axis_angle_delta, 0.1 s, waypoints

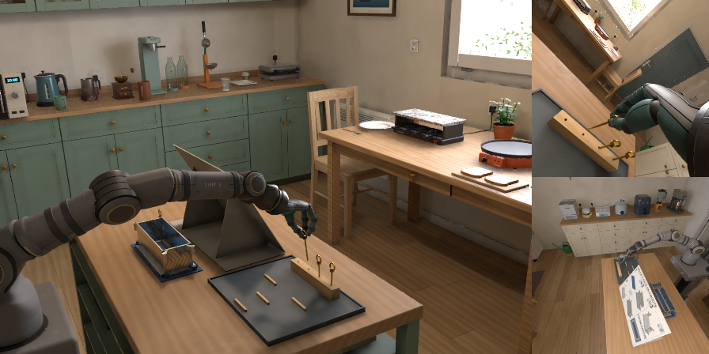R 750 -38 144, 25 -4 -97, 97 -1 25, 1, tips 13 31 105, 18 43 105, 3 46 105. Base. Camera 66 -1125 716, 45 84 -31, 87 -48 -4

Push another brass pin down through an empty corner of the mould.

position: -10.1 6.6 3.1; rotation: 0.00 0.39 0.92 0.2; gripper: 0.0; thumb: 0.1 0.6 -0.2; index: -0.1 -0.4 -0.2; middle: 0.0 -0.1 -0.1
base: 0.0 0.1 -0.1
